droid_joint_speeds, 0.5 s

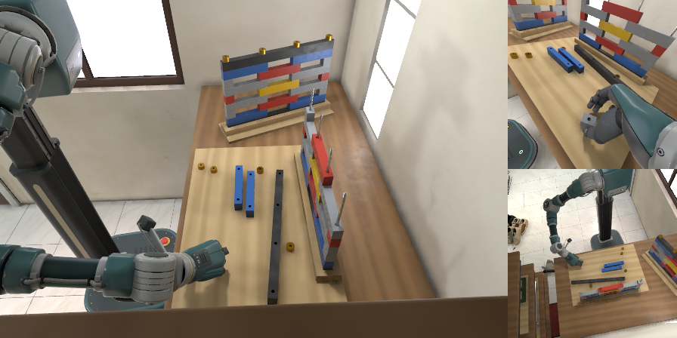R joints -31 54 19 95 98 -57 -34, 352 -379 58, -13 39 -91, 95 32 0, 33, tips 15 23 124, 24 71 125, 6 70 125, -10 40 66, -21 39 60. Torso joints 769. Base. Camera 417 -797 743, 11 71 -70, 99 -17 -2

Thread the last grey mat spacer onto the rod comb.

[0.07, -0.03, -0.12, -0.11, 0.01, 0.05, -0.10, 0.77, 0.000, 0.010, 0.000, 0.000, -0.012, 0.000, 0.000, -0.013, 0.000, 0.000, 0.000, 0.000, 0.000, 0.000, 0.000, 0.000, 0.000, 0.000, 0.000]
